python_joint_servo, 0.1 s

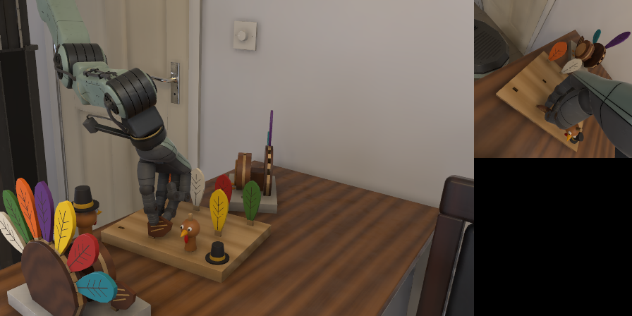R joints 45 53 43 23 -103 -121, 589 -421 78, 5 -25 -97, 21 95 -23, 5, tips 19 41 149, 31 65 150, 8 64 150, -13 49 80. Torso joints 635. Camera 925 -1184 477, -22 92 -32, 97 24 4
arm.servo_j([0.779, 0.917, 0.756, 0.406, -1.806, -2.109])
arm.gripper.move(0.005)
arm.move_thumb(0.019, 0.041, 0.149)
arm.move_index(0.031, 0.065, 0.150)
arm.move_middle(0.008, 0.064, 0.150)
arm.move_ring(-0.013, 0.049, 0.080)
torso.move(0.635)

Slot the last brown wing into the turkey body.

arm.servo_j([0.779, 0.918, 0.755, 0.405, -1.805, -2.109])
arm.gripper.move(0.000)
arm.move_thumb(0.022, 0.061, 0.143)
arm.move_index(0.029, 0.058, 0.147)
arm.move_middle(0.007, 0.056, 0.146)
arm.move_ring(-0.013, 0.049, 0.076)
